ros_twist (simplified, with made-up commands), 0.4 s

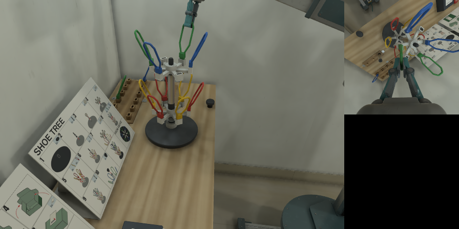R 732 -168 441, 18 33 -93, 44 81 38, 5. Base. Camera 652 834 749, 12 -80 -59, -99 -14 -1

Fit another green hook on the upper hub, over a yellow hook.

twist: {linear: {x: 0.000, y: 0.000, z: -0.008}, angular: {x: 0.00, y: 0.00, z: 0.00}}
gripper: {position: 0.000}
cmd_vel: {linear: {x: 0.000, y: 0.000}, angular: {z: 0.000}}
